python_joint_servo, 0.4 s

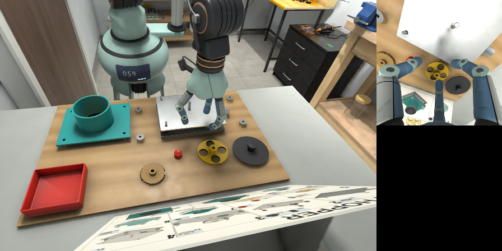R joints -22 35 82 -3 55 -69, 522 212 92, 1 0 -100, -5 100 0, 60, tips 0 -47 147, 30 18 147, -28 16 147. Torso joints 273. Base. Camera 915 94 470, -69 14 -71, 15 99 5
arm.servo_j([-0.378, 0.608, 1.436, -0.060, 0.961, -1.210])
arm.gripper.move(0.060)
arm.move_thumb(0.000, -0.047, 0.147)
arm.move_index(0.030, 0.018, 0.147)
arm.move_middle(-0.028, 0.016, 0.147)
torso.move(0.273)
base.move(0.000, 0.000, 0.000)

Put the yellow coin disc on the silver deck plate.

arm.servo_j([-0.379, 0.676, 1.317, -0.058, 1.010, -1.212])
arm.gripper.move(0.036)
arm.move_thumb(0.000, -0.027, 0.147)
arm.move_index(0.022, 0.012, 0.147)
arm.move_middle(-0.021, 0.012, 0.147)
